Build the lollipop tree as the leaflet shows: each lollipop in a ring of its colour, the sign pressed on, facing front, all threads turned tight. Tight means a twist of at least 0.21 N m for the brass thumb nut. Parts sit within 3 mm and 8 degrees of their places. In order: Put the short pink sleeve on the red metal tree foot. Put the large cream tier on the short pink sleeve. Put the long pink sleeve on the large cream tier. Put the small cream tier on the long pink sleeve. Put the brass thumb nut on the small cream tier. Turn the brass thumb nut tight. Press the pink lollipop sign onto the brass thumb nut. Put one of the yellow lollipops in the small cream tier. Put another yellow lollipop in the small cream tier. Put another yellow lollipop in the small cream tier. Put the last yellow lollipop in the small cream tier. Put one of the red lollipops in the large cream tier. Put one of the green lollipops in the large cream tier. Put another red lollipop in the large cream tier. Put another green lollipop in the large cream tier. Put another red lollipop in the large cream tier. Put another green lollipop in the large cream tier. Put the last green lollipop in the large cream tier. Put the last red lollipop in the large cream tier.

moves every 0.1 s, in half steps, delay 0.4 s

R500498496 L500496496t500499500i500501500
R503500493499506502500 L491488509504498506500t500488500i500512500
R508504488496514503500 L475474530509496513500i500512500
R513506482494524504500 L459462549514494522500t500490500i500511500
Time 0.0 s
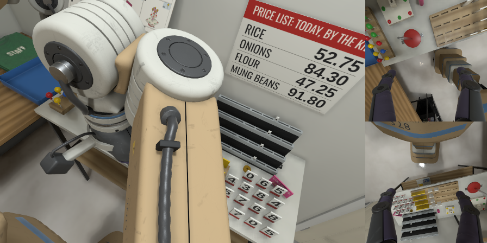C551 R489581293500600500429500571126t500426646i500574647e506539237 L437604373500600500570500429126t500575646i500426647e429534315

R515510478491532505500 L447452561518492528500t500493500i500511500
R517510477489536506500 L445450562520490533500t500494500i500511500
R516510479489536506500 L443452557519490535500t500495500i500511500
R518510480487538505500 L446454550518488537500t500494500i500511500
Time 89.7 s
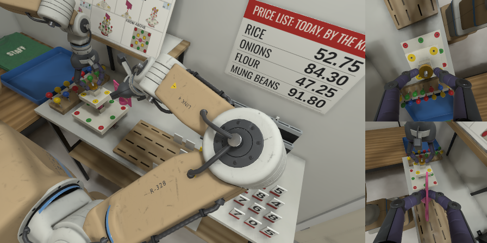C551 R470611372453572552574500567000t500493645i500508646e530551286 L434634403500600500427500431029t500524647i500478647e380553392

L498498499500588500500t500484493i500528489e502484486
L496498498500606500500t500478490i500533484
L497496496500608500500
L497496496500610500500i500532485
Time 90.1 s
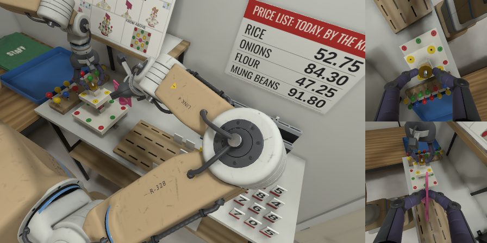C551 R469611372453572552574500567000t500493645i500508646e530551286 L434634403500600500417500445027t500521646i500477647e380553392

L497496496500608500500t500478491e505484480
L497496496500610500500
L497496496500610500500
L497496496500608500500e506496492
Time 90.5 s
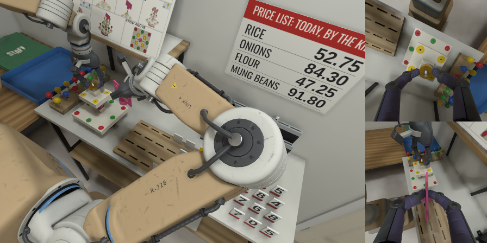C551 R470611372453572552574500567000t500493645i500508646e530550286 L434634403500600500401500514023t500520646i500480646e380550389

L497496496500608500500e504502500
L497496496500608500500
L497496496500608500500e504502502
L497496496500610500500
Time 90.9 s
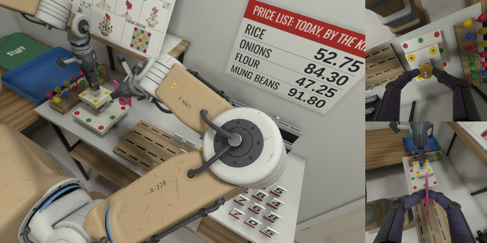C551 R470611372453572552574500567000t500493645i500508646e530551286 L434634403500600500440500580023t500520646i500480646e380546385

L497498496500608500500e504504502
L497496496500610500500e505506504
L497496496500610500500
L497498496500610500500e504502500
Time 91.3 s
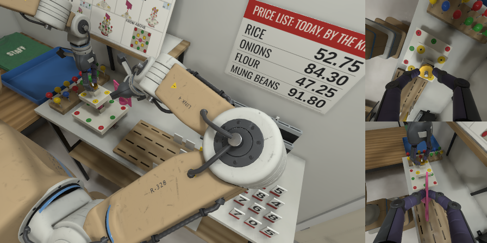C551 R470611372453572552574500567000t500493645i500508646e530551286 L434634403500600500511500599023t500520646i500481646e381546385

L497496496500610500500e505506504
L497496496499610502500
L497498496500608500500e506504501
L497496496500608500500e503506504
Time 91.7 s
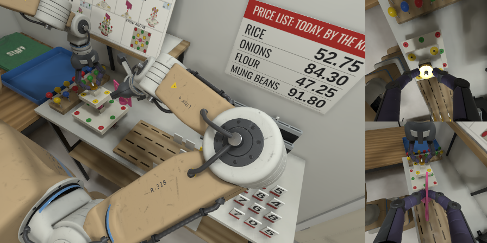C551 R470611372453572552574500567000t500493645i500508646e530550286 L434634403500600500577500564023t500520646i500481646e380546385

L497496496498610499500
L497498496500610500500e504504502
L497498496500608500500
L497496496500610500500e505504503
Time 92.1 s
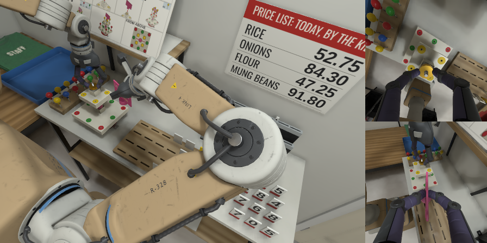C551 R470611372453572552574500567000t500493645i500508646e530551286 L434634403500600500600500492023t500520646i500480646e381546385

L497496496500610500500
L497498496500606500500
L495498497500602500500
L496496498500566500500
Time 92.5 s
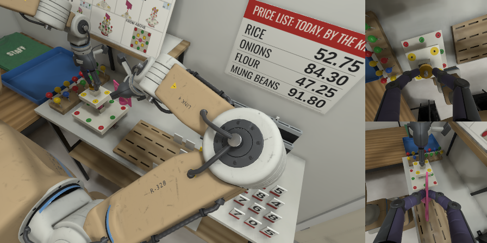C551 R469611372453572552574500567000t500493645i500508646e530551286 L434634403500600500565500424023t500520646i500480647e380546385

L496496498500526500500
hold
hold
L496498498500496500500t500483493i500525489
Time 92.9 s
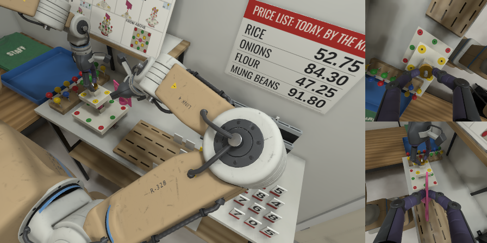C551 R470611372453572552574500567000t500493645i500508646e530551286 L434634403500600500498500400023t500520646i500480647e381544383

L496498498500494500500t500494498i500509497
L496496498500490500500t500501500i500499500
L496496498500480500500t500503500i500497500
L496498498500446500500t500505500i500496500
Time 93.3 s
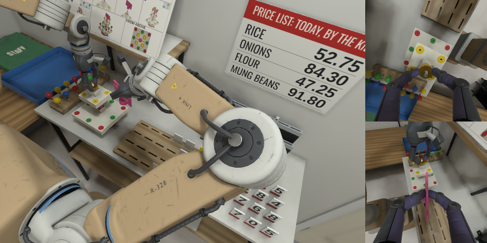C551 R470611372453572552574500567000t500493645i500508646e530551286 L434634403500600500493500400023t500520646i500480647e381544382

L498498499500412500500t500506500i500495500
L498498499500394500500i500497500
L496498498500392500500t500502500
L496498498500388500500
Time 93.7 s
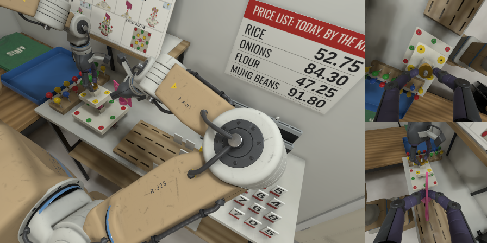C551 R470611372453572552574500567000t500493645i500508646e530551286 L434634402500600500504500400029t500522646i500477647e381544383

L498498499500390500500
L498498499500392500500
L496498498502390501500
L497498496502390501500
